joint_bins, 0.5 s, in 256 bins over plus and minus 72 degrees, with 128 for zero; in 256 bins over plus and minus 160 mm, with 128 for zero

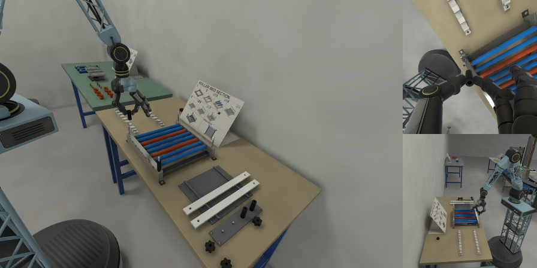R joints -10 23 -24 135 17 22 26, 503 -105 1061, 3 -5 -100, 58 -81 6, 11, tips 0 -20 175, 30 95 177, 0 15 177, -30 96 176. Torso joints 650. Base. Camera -107 -816 1519, 76 37 -53, 49 -87 10

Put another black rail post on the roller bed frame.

126 130 130 128 130 125 130 1 128 128 128 128 128 128 128 128 128 128 128 128 128 128 128 128
